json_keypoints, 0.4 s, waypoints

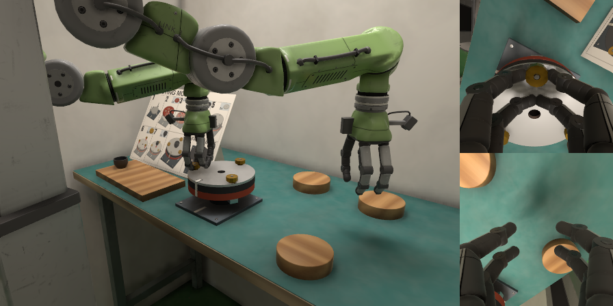R 372 -429 140, 0 0 -100, -84 -55 0, 49, tips 18 -33 147, 18 33 146, -18 33 147, -18 -32 147. L 371 -15 108, 0 0 -100, 97 25 0, 23, tips 19 20 146, 18 -19 146, -18 -6 142, -18 6 142. Base. Camera -304 -528 406, 81 50 -30, 52 -85 -2
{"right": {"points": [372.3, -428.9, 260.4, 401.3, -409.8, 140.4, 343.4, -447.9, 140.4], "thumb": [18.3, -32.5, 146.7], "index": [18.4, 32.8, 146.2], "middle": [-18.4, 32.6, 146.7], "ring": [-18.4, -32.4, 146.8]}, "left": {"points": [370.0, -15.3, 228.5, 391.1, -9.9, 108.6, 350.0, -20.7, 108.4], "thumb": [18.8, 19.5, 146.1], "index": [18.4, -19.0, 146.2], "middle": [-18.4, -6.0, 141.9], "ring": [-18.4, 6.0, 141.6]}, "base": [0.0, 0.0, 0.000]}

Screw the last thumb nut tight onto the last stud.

{"right": {"points": [372.4, -428.7, 260.4, 401.5, -409.6, 140.4, 343.2, -447.9, 140.4], "index": [18.4, 33.1, 146.2], "middle": [-18.4, 33.0, 146.8], "ring": [-18.4, -32.8, 146.9]}, "left": {"points": [364.4, -15.5, 229.0, 378.4, -16.9, 109.1, 350.9, -14.3, 109.0], "thumb": [18.4, 2.2, 139.2], "index": [17.4, 6.1, 135.2], "middle": [-18.4, 3.9, 136.9], "ring": [-18.4, -3.9, 136.7]}, "base": [0.0, -0.1, 0.000]}
